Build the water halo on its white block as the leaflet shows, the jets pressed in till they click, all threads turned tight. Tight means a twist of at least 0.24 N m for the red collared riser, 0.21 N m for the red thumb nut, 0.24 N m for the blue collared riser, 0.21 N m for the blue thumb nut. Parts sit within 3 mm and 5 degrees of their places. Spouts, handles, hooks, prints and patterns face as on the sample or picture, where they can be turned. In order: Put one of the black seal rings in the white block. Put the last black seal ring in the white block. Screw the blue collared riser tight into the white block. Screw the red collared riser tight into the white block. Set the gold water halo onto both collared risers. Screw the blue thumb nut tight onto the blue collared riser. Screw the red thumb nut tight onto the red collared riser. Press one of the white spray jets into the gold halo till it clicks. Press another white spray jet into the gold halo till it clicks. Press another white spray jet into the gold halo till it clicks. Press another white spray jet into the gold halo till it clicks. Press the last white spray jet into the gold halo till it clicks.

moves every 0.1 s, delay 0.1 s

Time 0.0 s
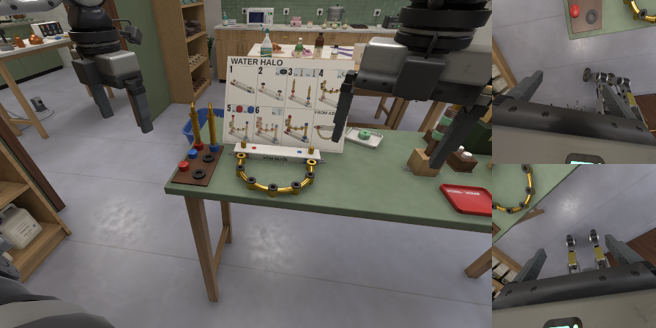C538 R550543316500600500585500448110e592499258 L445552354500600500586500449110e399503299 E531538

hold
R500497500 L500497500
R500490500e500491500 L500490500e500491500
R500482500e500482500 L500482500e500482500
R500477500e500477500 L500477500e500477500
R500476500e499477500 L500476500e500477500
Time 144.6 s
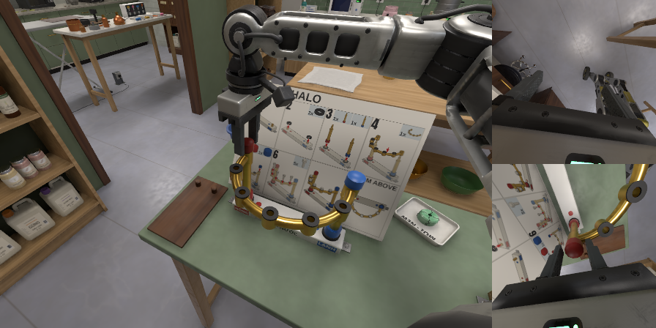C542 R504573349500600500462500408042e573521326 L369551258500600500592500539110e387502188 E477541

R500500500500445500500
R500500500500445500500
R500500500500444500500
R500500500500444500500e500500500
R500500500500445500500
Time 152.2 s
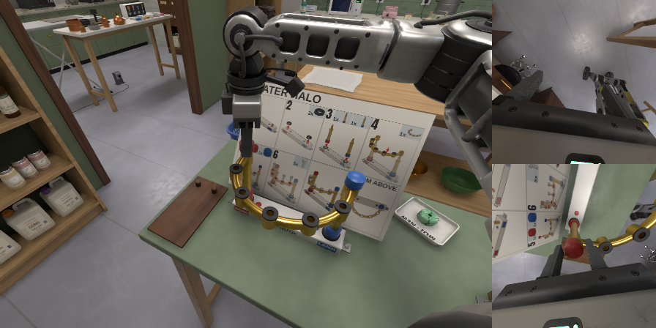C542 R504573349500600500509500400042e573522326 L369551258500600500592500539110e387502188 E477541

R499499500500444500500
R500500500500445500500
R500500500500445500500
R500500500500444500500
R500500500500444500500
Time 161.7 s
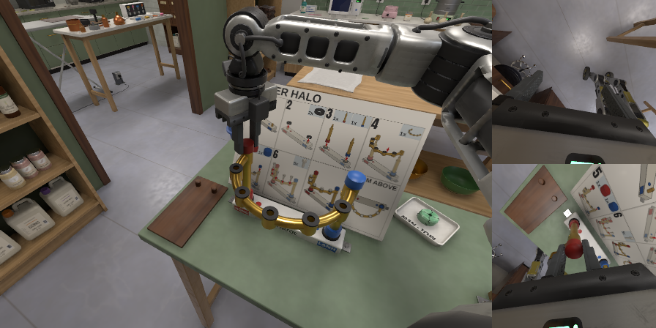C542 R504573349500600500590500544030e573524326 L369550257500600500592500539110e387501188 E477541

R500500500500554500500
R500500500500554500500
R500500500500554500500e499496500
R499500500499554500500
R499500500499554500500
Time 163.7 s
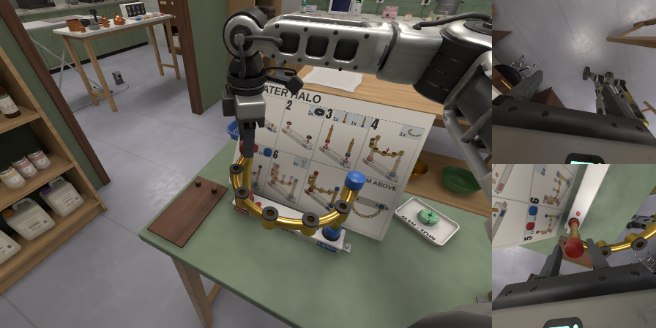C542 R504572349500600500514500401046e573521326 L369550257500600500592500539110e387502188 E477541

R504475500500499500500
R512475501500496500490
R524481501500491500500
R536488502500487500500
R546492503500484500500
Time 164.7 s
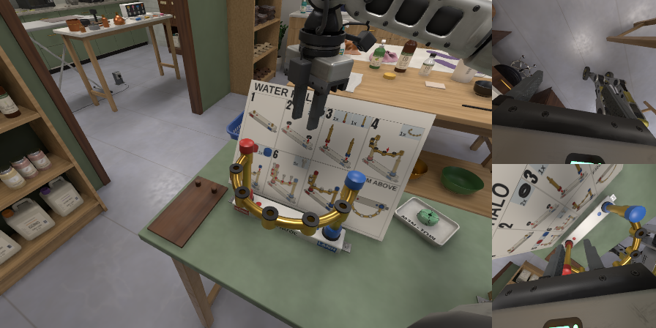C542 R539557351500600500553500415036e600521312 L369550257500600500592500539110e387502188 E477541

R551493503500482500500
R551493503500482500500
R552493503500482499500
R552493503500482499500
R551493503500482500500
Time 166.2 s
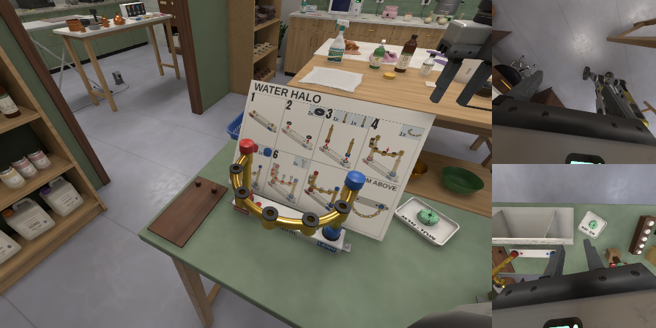C542 R603549354500600500597500476036e619525290 L369551258500600500592500539110e386502188 E477541

hold
hold
hold
B500500498
B500500490
B500500477
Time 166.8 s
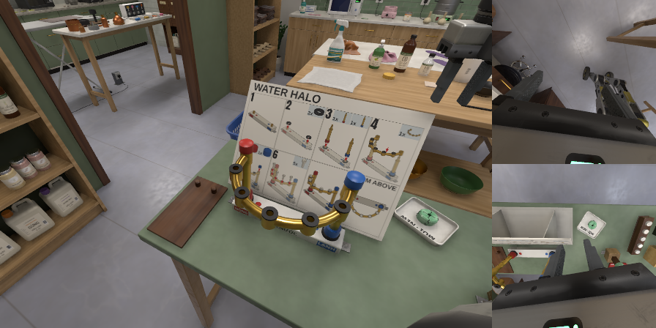C542 R603549353500600500597500476036e619525290 L369551258500600500592500539110e387502188 E477541

R501501500 B500500463
R502501499 L501500501 B500500451
B500500441
L500500501 B500500433
B500500428
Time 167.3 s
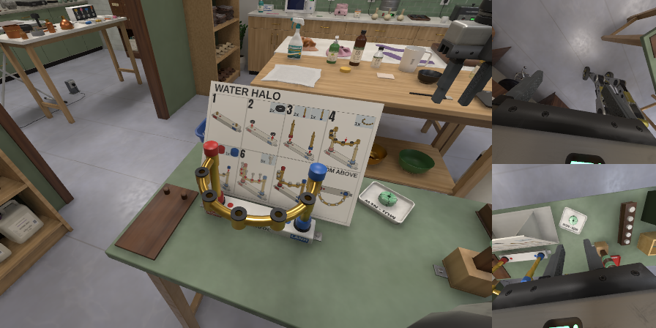C542 R603549353500600500597500476036e619525290 L369551258500600500592500539110e387501188 E477541

B500500426
B500500426
B500500428
B500500433
B500500441
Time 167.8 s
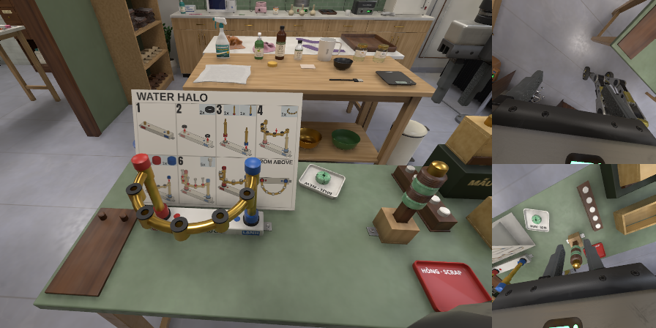C542 R603549353500600500597500476036e619525290 L369551258500600500592500539110e386501188 E477541

B500500451
B500500463
B500500476
R499500500 L500500499 B500500489
R498500501 L500500498
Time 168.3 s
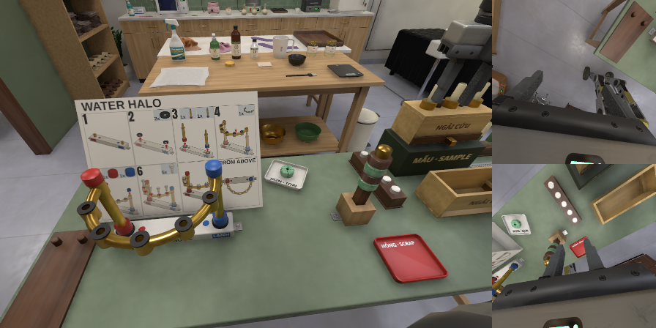C542 R603549353500600500597500476036e619525290 L369551258500600500592500539110e386501188 E477541

hold
hold
hold
R501506500
R501514499
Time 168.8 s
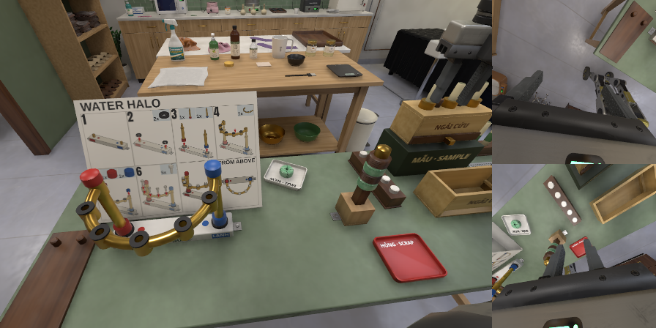C542 R603550354500600500597500476036e619525290 L369551257500600500592500539110e387502188 E477541

R502526499
R502536499
R501542499
R500543500
R500543500
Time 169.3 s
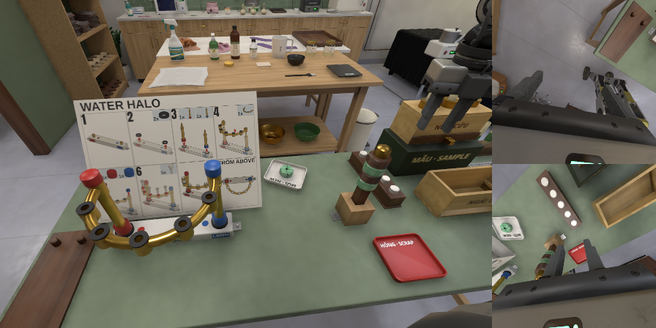C542 R603569353500600500597500476036e621531286 L369551257500600500592500539110e386502188 E477541

R500544500
R500544500
R500544500
R500542500
R500538500
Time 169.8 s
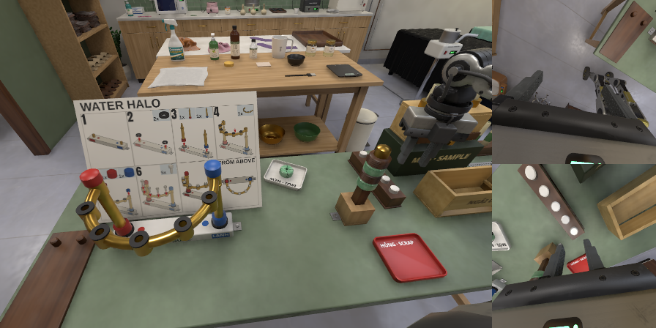C542 R603593353500600500597500476036e622533284 L369551257500600500592500539110e386502188 E477541

R500529500
R500519500
R500509501
hold
R500499500
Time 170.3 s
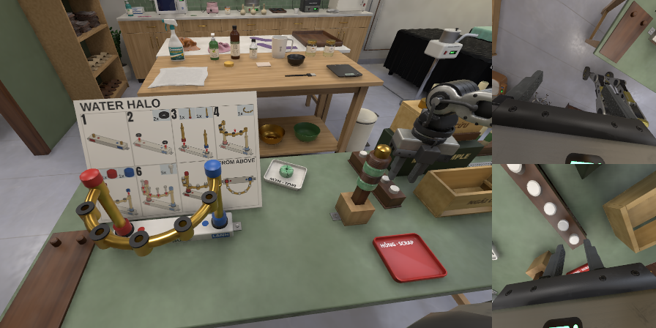C542 R603602353500600500597500476036e621533285 L369551257500600500592500539110e386502188 E477541

hold
hold
hold
R500505500
R500511499500501500500
R500518499
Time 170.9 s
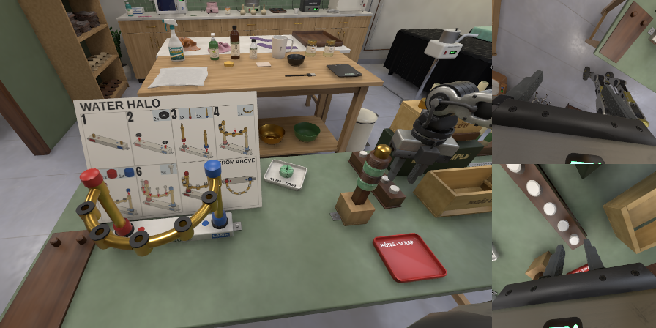C542 R603603353500600500597500476036e621533285 L369551257500600500592500539110e386502188 E477541

R500521499
R500519499
R500513500
R500507500
hold
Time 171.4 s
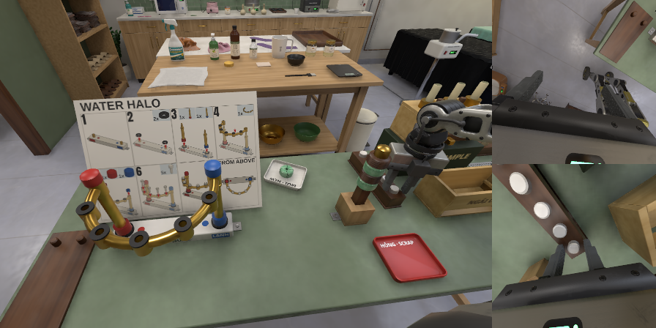C542 R603612353500600500597500475036e620532287 L369551257500600500592500539110e386502188 E477541

hold
hold
R500500500500500500464
hold
hold
hold
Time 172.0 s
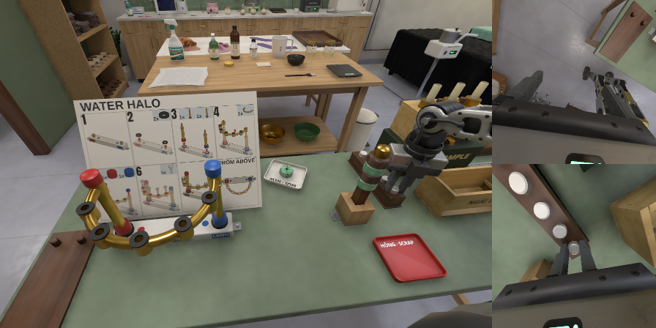C542 R603612353500600500597500475020e620532287 L369551257500600500592500539110e386502188 E477541

R500496500
R500490500
R500480500
R500468500
R495463500500499500500
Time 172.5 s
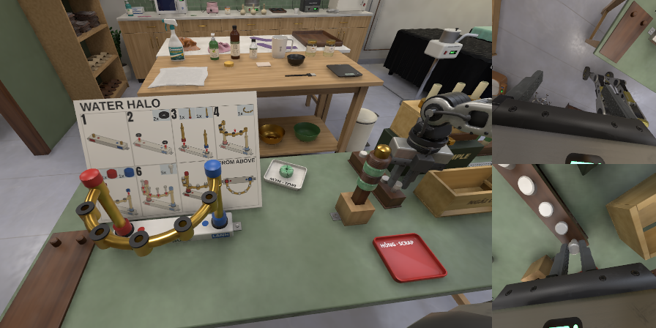C542 R603604353500600500597500475020e622533285 L369551257500600500592500539110e386502188 E477541

R485467501500497500500
R473474502500494500500
R460478504500491500500
R452481504499490500500
R449482504499490500500
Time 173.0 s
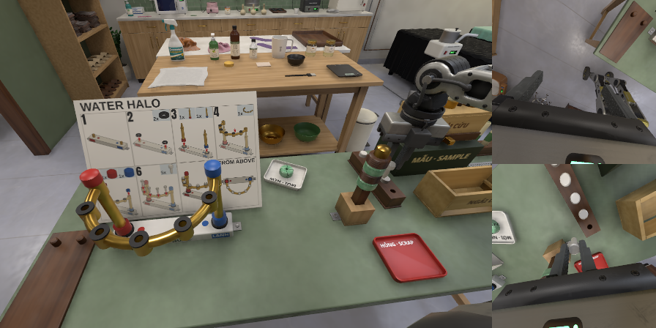C542 R587589354500600500599500487020e619530290 L369551257500600500592500539110e386502188 E477541

R448481504500489500500
R448481504500489501500
R449481504500490501500
R449481504500490500500
R449481504500489500500
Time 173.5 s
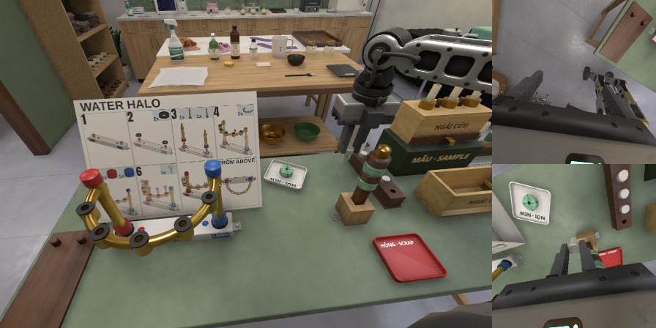C542 R562580356500600500600500505020e611524301 L369551257500600500592500539110e386502188 E477541

R449481504500489500500
R449481502500489501500e467482524
R448483500500489501500
R448484498500489500500
R447485494500489500500
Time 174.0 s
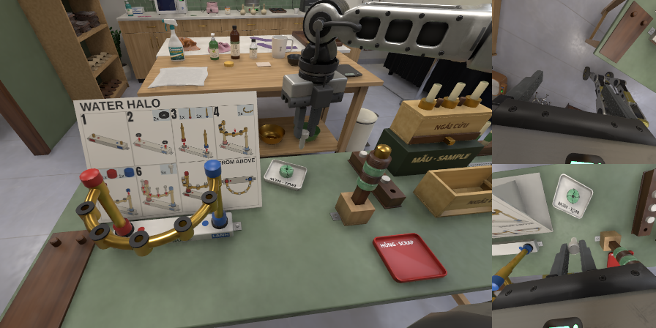C542 R531569358500600500596500527020e590515317 L369551257500600500592500539110e386502188 E477541

R448487491500489500500
R448488489500489500500
R448490486500489501500e462489510
R449492483500489501500e462489507
R450493480500488501500
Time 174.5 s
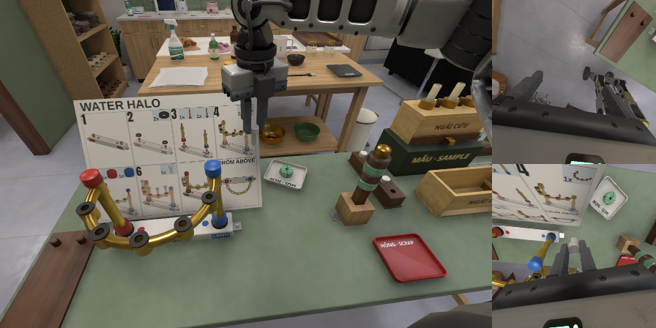C542 R503563351500600500588500547020e570509324 L369551257500600500592500539110e387502188 E477541

R451494477500488500500
R452497474500489500500
R453498472500490500500
R454499471500490501500
R454500470500489501500e460496495
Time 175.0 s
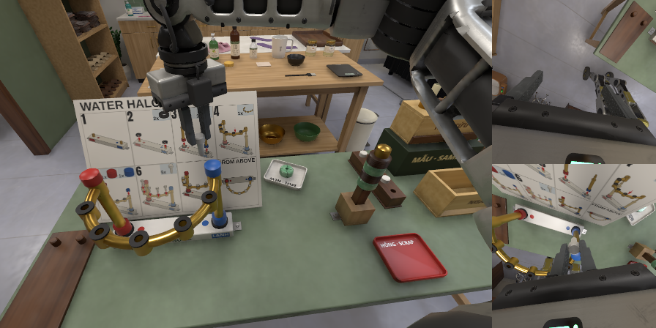C542 R477561337500600500577500564020e548507325 L369550257500600500592500539110e387502188 E477541

R455500470500489500500
R455500470500489500500
R454501469500490501500
R454500469500490501500
R457500471500490500500
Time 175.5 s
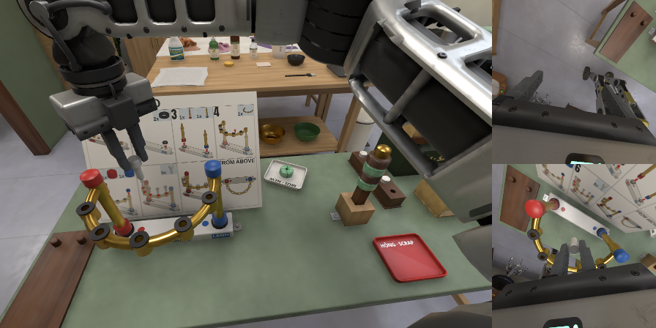C542 R452562321500600500563500578020e524508319 L369551257500600500592500539110e386502188 E477541

R460500473500490500500
R468500478500492501500
R479500486501495501500
R489500493
R496500498500499500500
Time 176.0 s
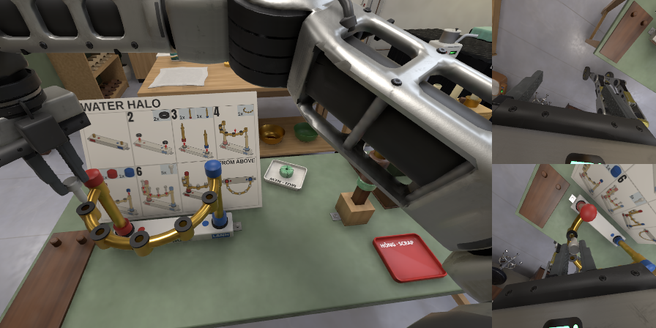C542 R438562311500600500553500585020e510509311 L369551257500600500592500539110e387502188 E477541

R499500500
hold
hold
R500504500
R500508500
R501511500
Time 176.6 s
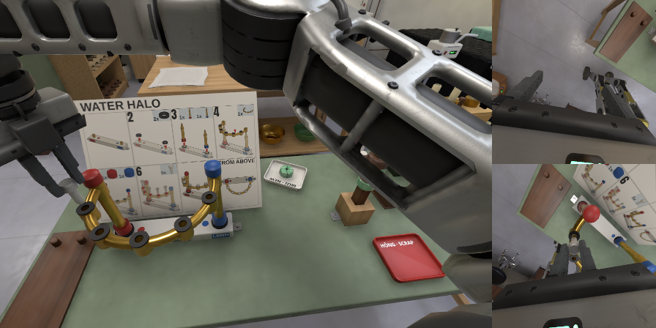C542 R437563311500600500552500585020e509510311 L369551257500600500592500539110e386502188 E477541

R501511500
R500511500
R500511500
R500512500
R500512500e501503501
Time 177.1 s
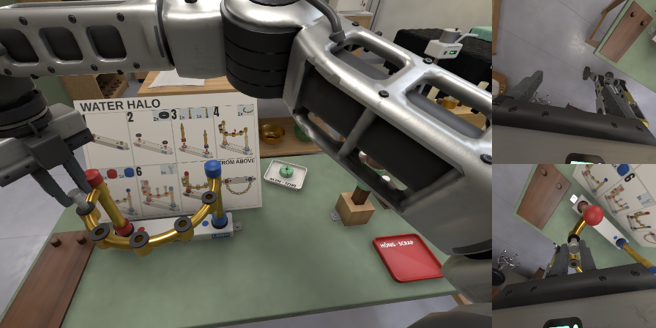C542 R437568311500600500552500585020e509513312 L369551257500600500592500539110e386502188 E477541

R500515500e501504501
R500516500e500505501
R500519500
R500521500
R500521500
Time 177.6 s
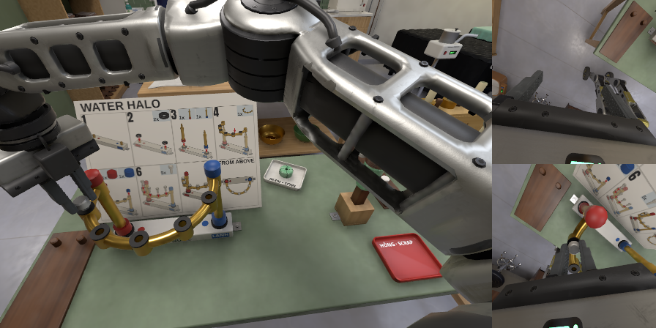C542 R437573311500600500553500585020e509514312 L369551257500600500592500539110e386502188 E477541

R500519500
R500520500
hold
hold
R500513500
R500508500
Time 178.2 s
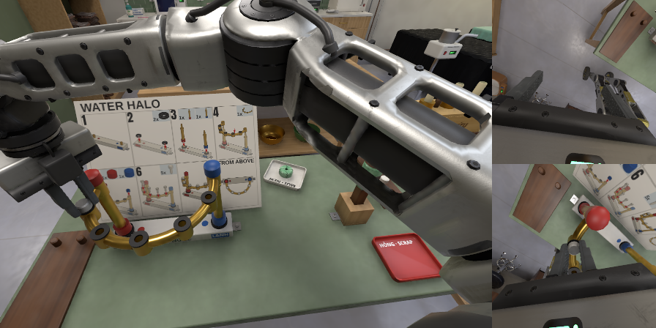C542 R437574311499600501553500585020e509515313 L369551257500600500592500539110e386502188 E477541

R500503500
R500499500
R500498500
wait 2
R500498500500500500514
hold
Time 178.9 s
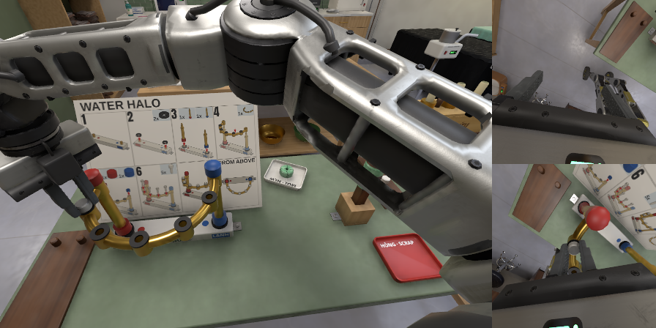C542 R437574311500600500553500585020e509515312 L369550257500600500592500539110e387502188 E477541

hold
hold
R500497500
R500491500
R502484501
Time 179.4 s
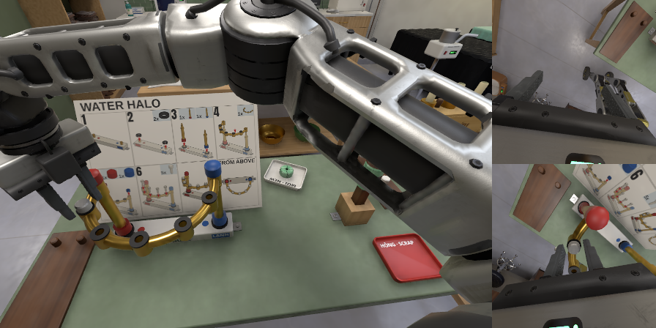C542 R437573311500600500553500585034e509514312 L369551257500600500592500539110e387502188 E477541

R506478503500501500500
R516480508500504500500
R528489515500507500500
R538496520500510500500
R544499524500511500500
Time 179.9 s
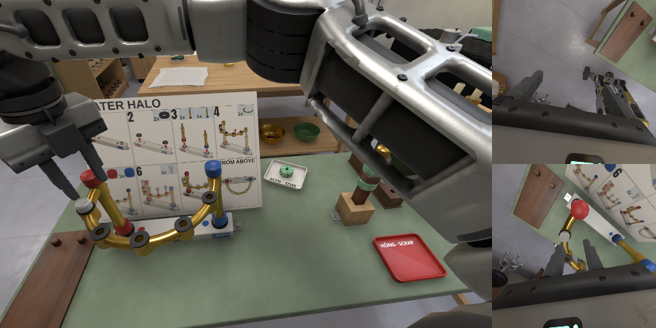C542 R444564314500600500557500582034e516509315 L369551257500600500592500539110e387502188 E477541

R547500525500511500500
R548501525499512499500e547495514
R548501525499512499500
R548500525500512500500
R549500525500512500500
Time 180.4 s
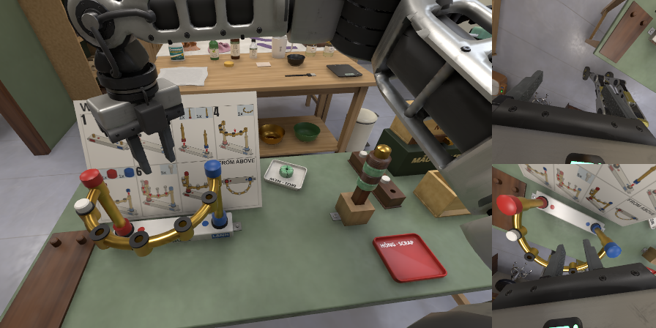C542 R471564329500600500575500566034e546507325 L369551257500600500592500539110e386502188 E477541

R549500524500512499500
R548502523500512499500
R548503523500511499500e543502496
R550504522500512500500e543502493
R550504520500512500500
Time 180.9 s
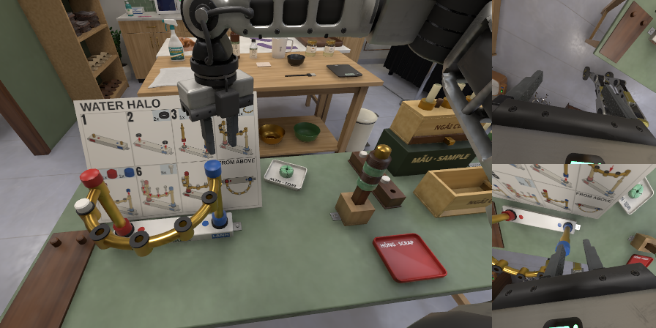C542 R498565341500600500588500548034e571509323 L369551257500600500592500539110e386502188 E477541

R550506518500512500500
R551507517500512499500
R551508516500512499500
R551509515500512500500
R552511513500512500500e533509482
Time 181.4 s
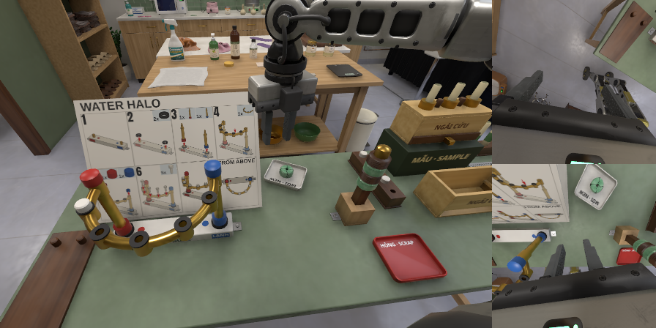C542 R523568349500600500596500529034e588513318 L369551257500600500592500539110e386502188 E477541

R552512511500512499500
R551512510500512499500
R551513509500512500500
R552514508500512500500
R552515507500512499500
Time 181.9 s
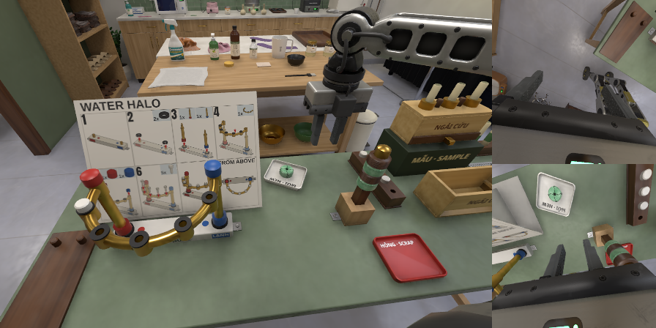C542 R553575355499600500600501505034e608522305 L369551257500600500592500539110e386502188 E477541

R551515507500511499500
R551515508500511500500
R552515508500512500500
R552514507500512500500
R549516507500511500500
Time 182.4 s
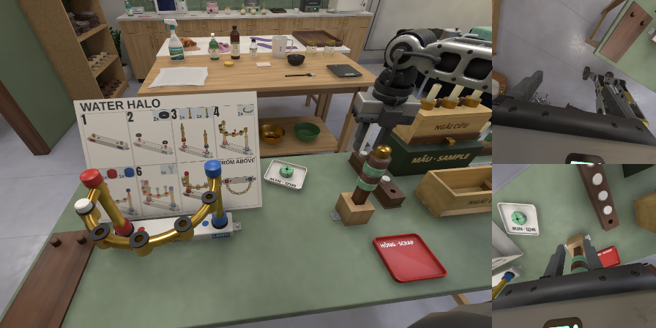C542 R579583359500600500599500485034e615527296 L369551257500600500592500539110e386502188 E477541

R546519507501511499500
R538525505500509499500
R525532503500506500500
R513531502
R504523501
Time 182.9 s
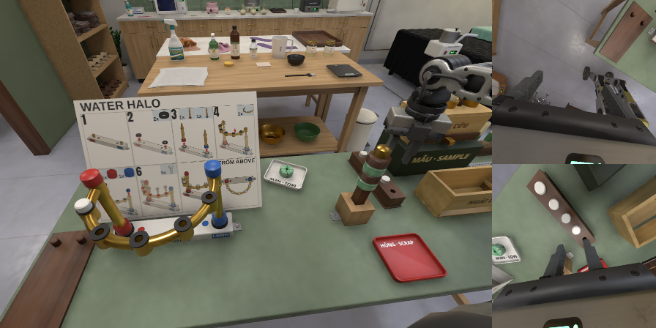C542 R601597361499600500595500467034e618530292 L369551257500600500592500539110e386502188 E477541

R500513501
hold
R500501500
hold
hold
R499505500
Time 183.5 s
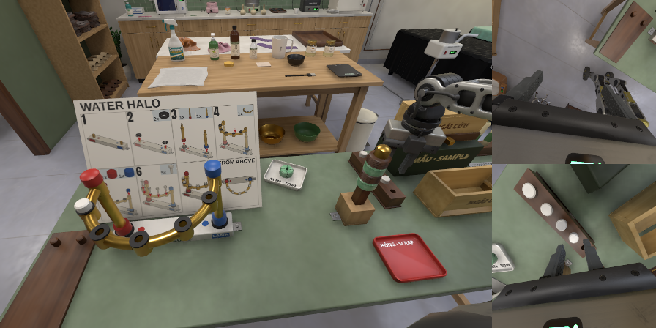C542 R602602362500600500595500468034e617531293 L369551257500600500592500539110e386502188 E477541

R500511500
R500517501
R500521501
R500519501e496498506 Le500500500
R500513500
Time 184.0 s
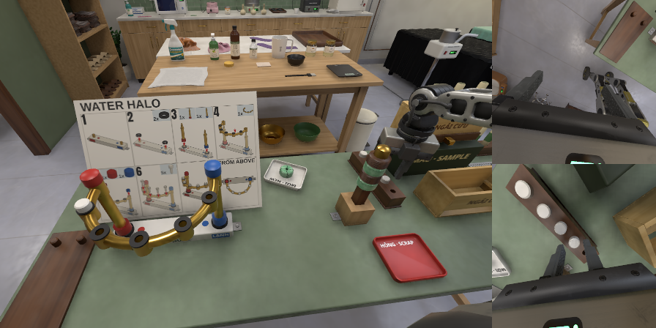C542 R602608362500600500595500468034e616531295 L369551257500600500592500539110e386502188 E477541

R500506501
hold
hold
hold
R500499500500501499466
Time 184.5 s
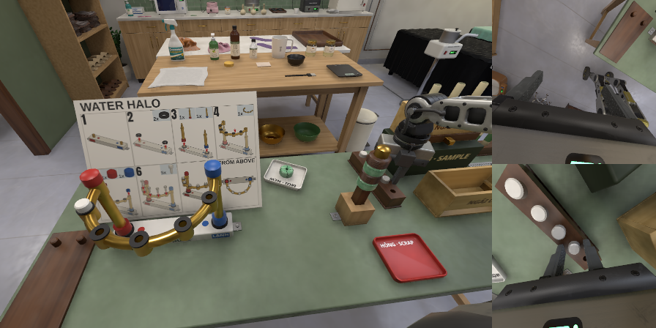C542 R602612362500600500595500468034e615531296 L369551257500600500592500539110e386502188 E477541

hold
R500500500500500500500
hold
R500497500
R500491500
R500480500
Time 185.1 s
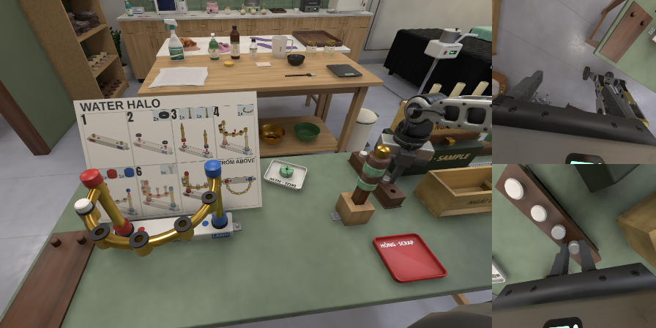C542 R602611362500600500594500467020e615531296 L369551257500600500592500539110e386502188 E477541

R500467500
R494462498500498500500
R486465496500496500500
R474471494500493500500
R462475492500490500500
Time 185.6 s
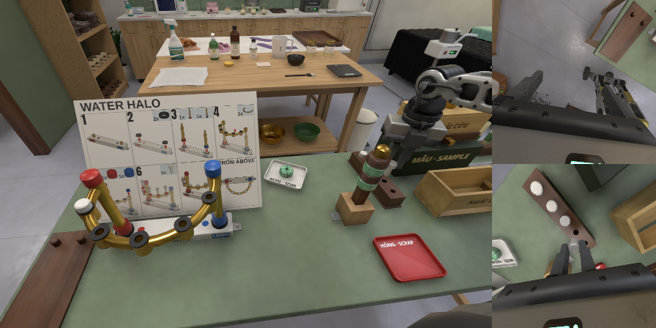C542 R598594361500600501596500471020e618530292 L369551257500600500592500539110e386502188 E477541

R454477490499487500500
R452477490499487500500
R452476490500487500500
R452476489500487500500e489489514
R452477489499487501500e486486517
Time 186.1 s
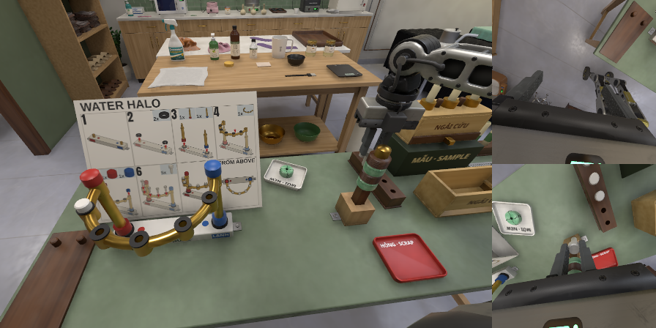C542 R573581356501600501600499494020e614526298 L369551257500600500592500539110e386502188 E477541

R451477489499486501500e483485519
R451477489500486500500e481484519
R452477489500487500500e478484520
R452479488500487500500e477484519
R451481486500487501500e474484519
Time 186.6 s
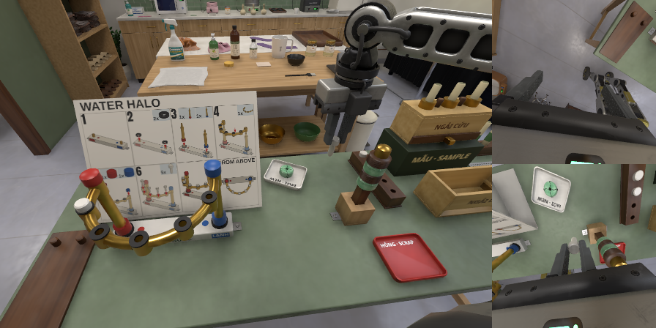C542 R549570351501600500599499517020e606519306 L369551257500600500592500539110e387502188 E477541

R451482484500486501500e472484518
R451483483500486500500e469483517
R451485481500486500500e466483516
R451487480499487500500e465485515
R451489479499487501500e463486513
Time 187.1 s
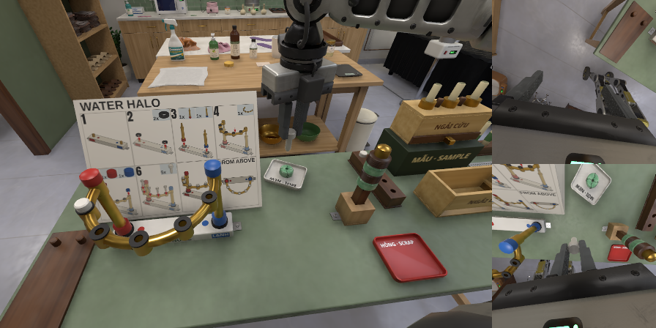C542 R520559341501600500590499544020e586508318 L369550257500600500592500539110e387501188 E477541

R452491477500486501500
R452492475500486500500
R453494474500486500500
R453497473500487501500
R454499472500487501500e457492502
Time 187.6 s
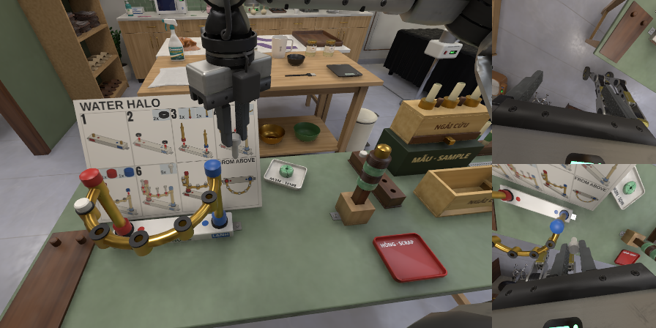C542 R494555328501600500576499565020e563503323 L369550257500600500592500539110e387502188 E477541

R454499471500487500500e454492499
R454499470500486500500e453494497
R454500470500487501500e454498495
R454501471500487501500e453499491
R455501471500487500500e453500488
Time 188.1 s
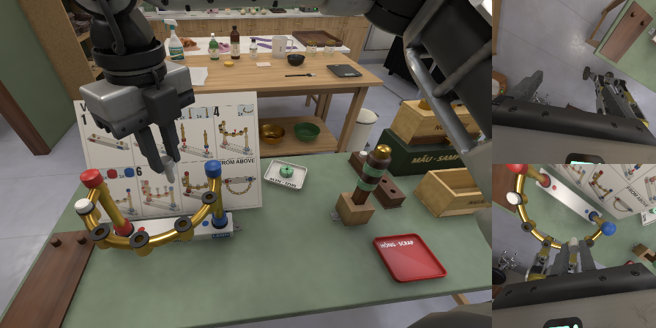C542 R472555314500600500560499580020e543500322 L369551257500600500592500539110e387502188 E477541

R456500471500487500500e455501485
R463503475500489501500
R472509482500492501500
R483513490500495501500
R493515496
